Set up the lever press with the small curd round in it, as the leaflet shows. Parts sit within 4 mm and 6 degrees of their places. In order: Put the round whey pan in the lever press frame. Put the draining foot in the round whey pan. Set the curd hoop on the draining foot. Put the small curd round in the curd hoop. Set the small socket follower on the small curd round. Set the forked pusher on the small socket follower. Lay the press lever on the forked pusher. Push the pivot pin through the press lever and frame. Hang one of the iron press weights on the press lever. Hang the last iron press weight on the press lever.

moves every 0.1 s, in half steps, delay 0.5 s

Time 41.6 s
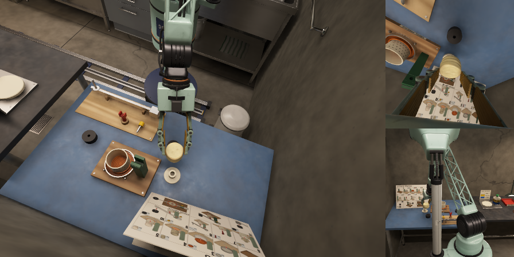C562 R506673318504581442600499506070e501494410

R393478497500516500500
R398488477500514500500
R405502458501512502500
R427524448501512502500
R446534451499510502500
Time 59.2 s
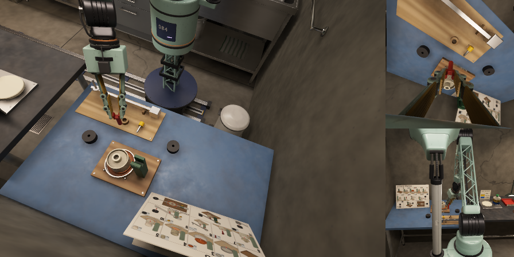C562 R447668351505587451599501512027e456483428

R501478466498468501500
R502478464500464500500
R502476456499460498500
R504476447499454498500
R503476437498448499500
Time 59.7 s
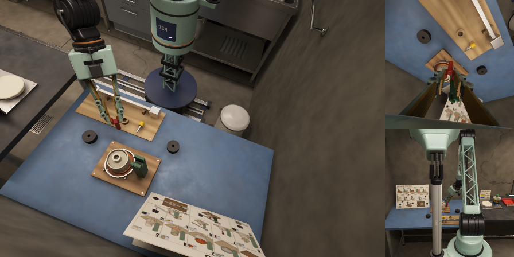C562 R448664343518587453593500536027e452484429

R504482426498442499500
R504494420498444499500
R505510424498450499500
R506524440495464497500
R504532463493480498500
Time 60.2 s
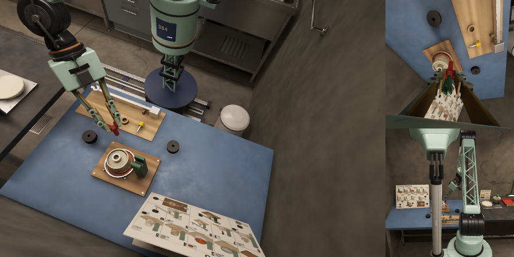C562 R448658333531587461578500562027e448488426

R504528484
R503514495
hold
R500500500
hold
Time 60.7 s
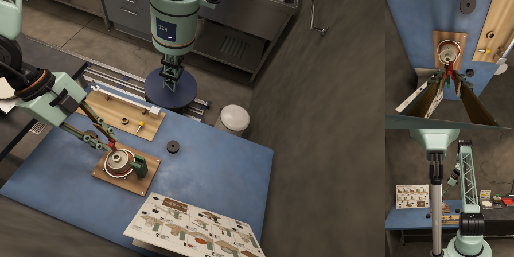C562 R449656315545587482540498592027e445507411

hold
hold
R500504500
R499508498498500501500
R499512496
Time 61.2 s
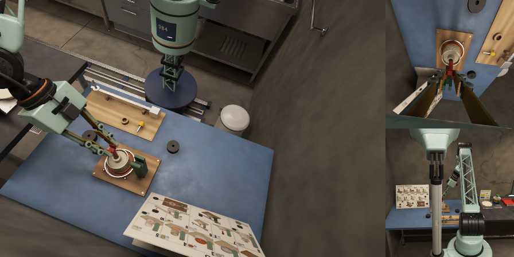C562 R449661312547586482535500594027e444510409

R499512498
R500512500
R500512500
R500512500
R500512500
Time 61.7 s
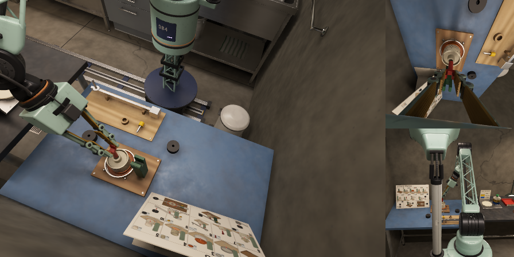C562 R449662312547586482535501594027e444510409

R500510500
R500510500
R498510501
R498510501
R498510501
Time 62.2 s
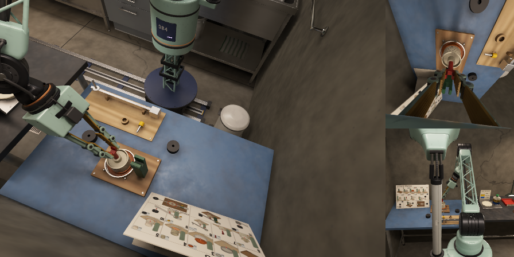C562 R449665311547586482535501594027e443512407

R498512501
R499510502
R499510502
hold
hold
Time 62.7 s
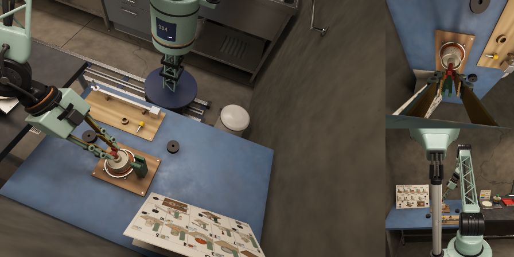C562 R449668311547586481535501594027e443514406

hold
hold
R500500500500500500516
hold
hold
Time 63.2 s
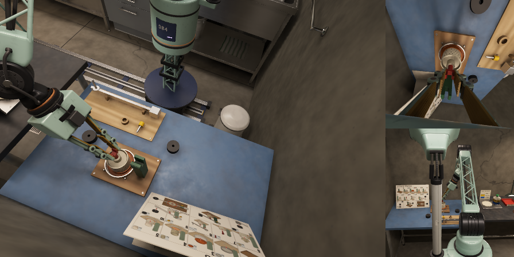C562 R449670312547586481535501594027e442515406

hold
R500488500
R500464500
R496444507
R491438519
R487452543
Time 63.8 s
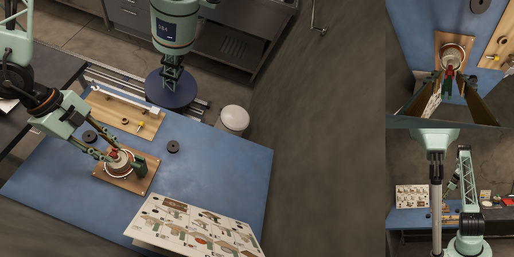C562 R449670312547586481535501594043e442515406

R486472568
R493492591502498499500
R501504599
R507514604
R511522605
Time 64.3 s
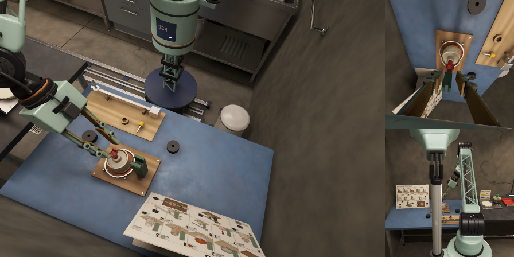C562 R448661314547586481536501593043e443508410

R511528603
R513532602
R512536601
R511542599506496500500
R511548597
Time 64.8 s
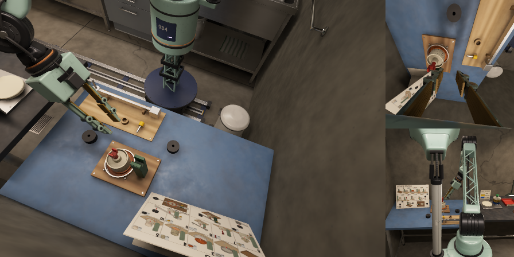C562 R447659336546586480536502593043e441496422

R512552592
R513558588
R514564577
R513562559
R512554534
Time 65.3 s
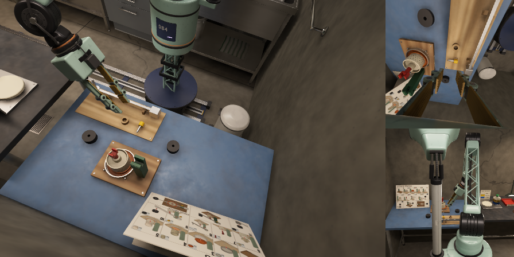C562 R450667363546586480535502593043e438490429

R509538516
hold
R501504502
hold
hold
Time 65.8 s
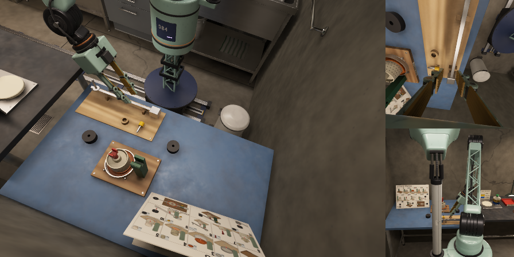C562 R453681382547586481535501594043e431496427

hold
R503518497
R509540495
R513556494
R511558495
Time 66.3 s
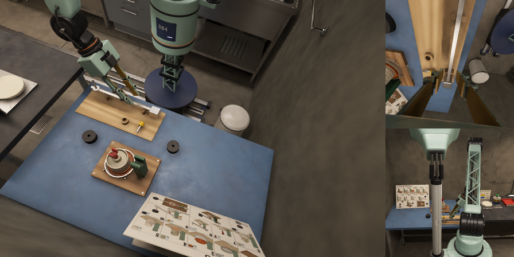C562 R454687386547587483534500594043e429499425

R508548498
R506536498
R502516499
R500506500501502502500
hold
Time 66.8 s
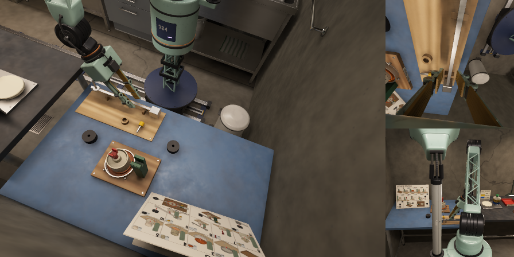C562 R456694385547587483534500594043e428505420

R500498500501500502460
R500500500500500500460
R500500500500500500460
R500500500500500500463
hold
